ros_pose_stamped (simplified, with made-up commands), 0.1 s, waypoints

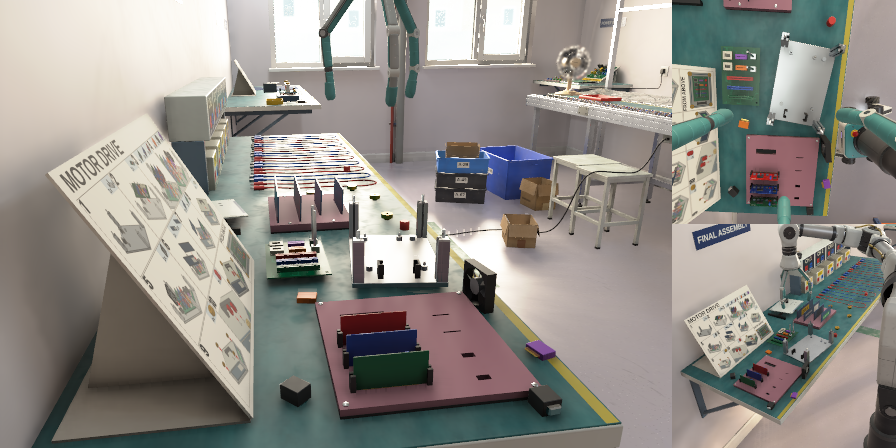R 492 -326 294, 0 1 -100, -82 57 0, 129, tips 0 -70 200, 62 36 200, -62 36 200. Base. Camera 762 423 361, -25 -91 -32, -96 27 -1
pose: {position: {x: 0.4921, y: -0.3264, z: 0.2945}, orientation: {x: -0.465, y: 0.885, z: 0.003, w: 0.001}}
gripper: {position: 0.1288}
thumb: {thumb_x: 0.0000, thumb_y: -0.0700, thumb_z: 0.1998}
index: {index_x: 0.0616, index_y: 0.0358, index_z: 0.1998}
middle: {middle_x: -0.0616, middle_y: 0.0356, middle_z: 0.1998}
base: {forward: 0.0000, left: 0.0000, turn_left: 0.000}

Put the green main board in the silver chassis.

pose: {position: {x: 0.5452, y: -0.3597, z: 0.2138}, orientation: {x: -0.820, y: 0.572, z: 0.002, w: 0.005}}
gripper: {position: 0.0957}
thumb: {thumb_x: 0.0000, thumb_y: -0.0517, thumb_z: 0.1997}
index: {index_x: 0.0456, index_y: 0.0269, index_z: 0.1998}
middle: {middle_x: -0.0455, middle_y: 0.0267, middle_z: 0.1998}
base: {forward: 0.0001, left: -0.0003, turn_left: 0.000}
